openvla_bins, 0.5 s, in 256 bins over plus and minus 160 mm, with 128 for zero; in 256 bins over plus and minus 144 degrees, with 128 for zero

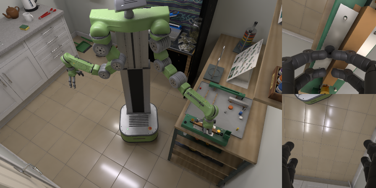R -566 -119 1642, 4 62 79, -29 76 -58, 126, tips 18 -74 147, 18 74 147, -18 74 147, -18 -74 147. L 487 266 1383, 15 63 76, 15 -78 61, 6, tips 19 11 129, 18 -11 130, -18 -12 130, -18 12 130. Base. Camera 1341, -4 -62 -79

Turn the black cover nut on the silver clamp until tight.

128 128 128 128 128 128 255 128 128 128 128 128 128 128 128 128 128 128 128 117 137 121 130 163 172 33 128 129 129 128 127 129 128 128 128 128 128 128 128 128 128
